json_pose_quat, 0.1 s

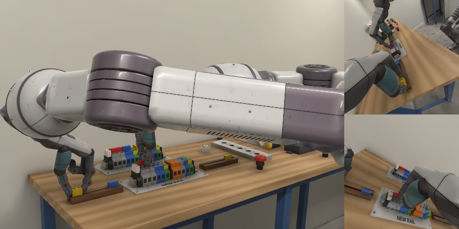R 758 399 84, 8 0 -100, 100 -2 8, 0, tips 22 43 153, 25 66 155, 9 56 79. L 725 615 42, 0 -3 -100, -17 98 -3, 10, tips 20 -34 153, 24 -77 155, 9 -54 81. Camera -262 860 451, 86 -46 -20, -47 -88 2
{"right": {"position": [0.758, 0.399, 0.084], "rotation": [0.026, 0.713, 0.700, 0.028], "gripper": 0.000, "thumb": [0.022, 0.043, 0.153], "index": [0.025, 0.066, 0.155], "middle": [0.009, 0.056, 0.079]}, "left": {"position": [0.725, 0.615, 0.042], "rotation": [0.000, -0.088, 0.996, -0.014], "gripper": 0.010, "thumb": [0.020, -0.034, 0.153], "index": [0.024, -0.077, 0.155], "middle": [0.009, -0.054, 0.081]}}

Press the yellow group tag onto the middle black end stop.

{"right": {"position": [0.758, 0.399, 0.082], "thumb": [0.022, 0.042, 0.153]}, "left": {"gripper": 0.000, "thumb": [0.024, -0.052, 0.148], "index": [0.027, -0.059, 0.149], "middle": [0.009, -0.055, 0.079]}}
